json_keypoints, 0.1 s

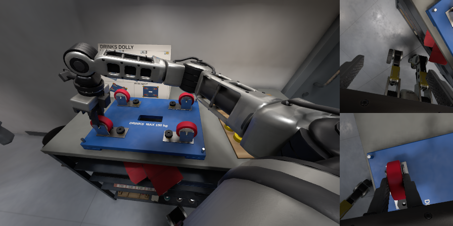R 495 4 973, 16 20 -97, 77 -64 0, 24. L 358 179 1107, 0 0 -100, 0 -100 0, 110. Base. Head -34 42. Camera 109 -47 1261, 62 -42 -67, -56 -83 0
{"right": {"points": [475.7, -19.8, 1089.2, 478.1, 18.3, 973.3, 512.2, -10.1, 973.2]}, "left": {"points": [358.1, 178.7, 1227.3, 358.1, 113.7, 1107.3, 358.1, 243.7, 1107.3]}, "base": [0.0, 0.0, 0.000], "head": [-0.593, 0.731]}

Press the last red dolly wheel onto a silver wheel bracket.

{"right": {"points": [476.0, -19.3, 1082.1, 487.9, 11.4, 966.3, 503.5, -1.6, 966.2]}, "left": {"points": [358.5, 179.0, 1227.0, 358.6, 114.0, 1107.0, 358.5, 244.0, 1106.9]}}
